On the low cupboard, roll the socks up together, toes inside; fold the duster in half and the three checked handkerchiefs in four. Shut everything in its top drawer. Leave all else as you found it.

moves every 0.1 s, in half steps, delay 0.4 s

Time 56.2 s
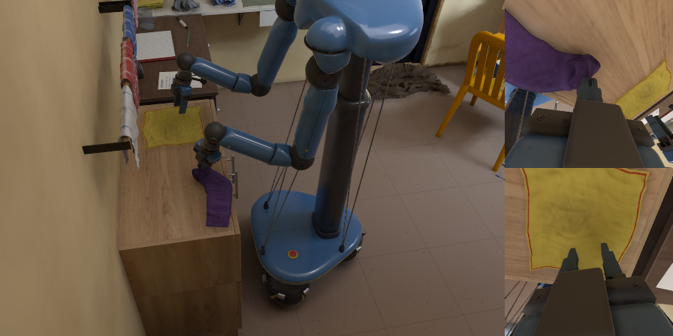C545 R424815652480598493450496586045e510787658 L454821570471592525431462561003e547790553

L517504483515510515500
L517506483513508515500
L515508485512508512500
L515510485509508508500
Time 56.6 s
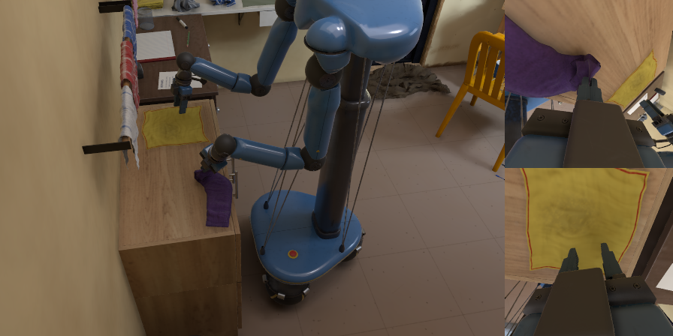C545 R424815652480598493450496586045e510787658 L458820567461584539441445559003e557791553

L517512483507508505500
L515514485505506505500
L515516485506506503500
L515518487507508503500
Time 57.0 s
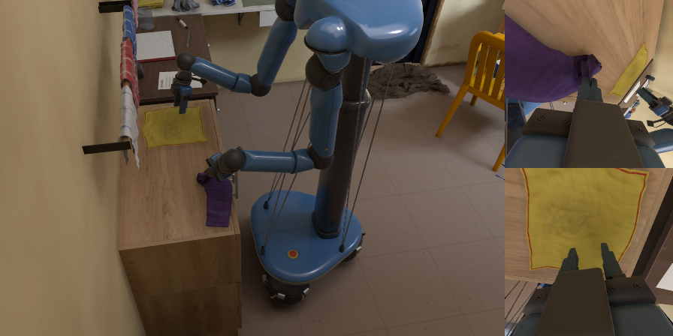C545 R424815652480598493450496586045e510787658 L461822563456574550451433556003e563790555

L512518488505506505500
L508510491
L503504496502502500500
L500500500
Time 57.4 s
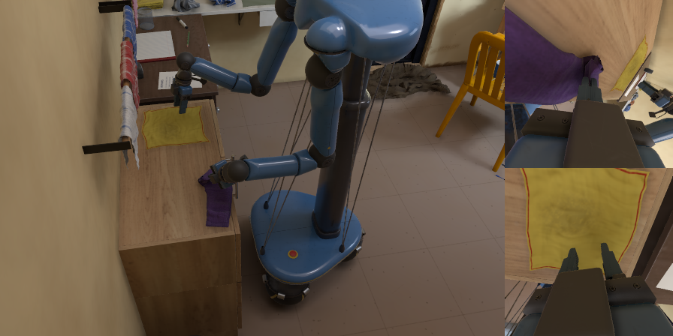C545 R424815652480598493450496586045e510787658 L465825560456570556457429555003e565790557

L500498500500500500500
hold
L500500500500500500513
hold
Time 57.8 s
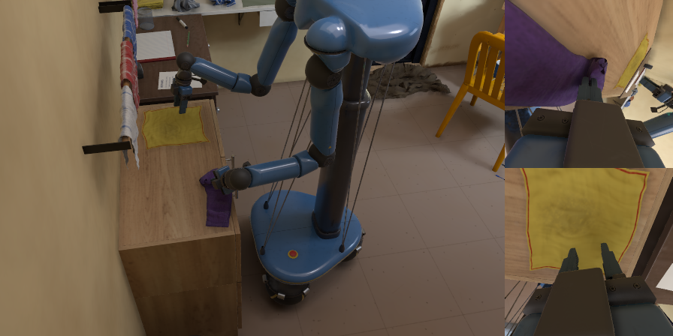C545 R424815652480598493450496586045e510787658 L466827558456567560460426554003e564790557

hold
hold
hold
hold
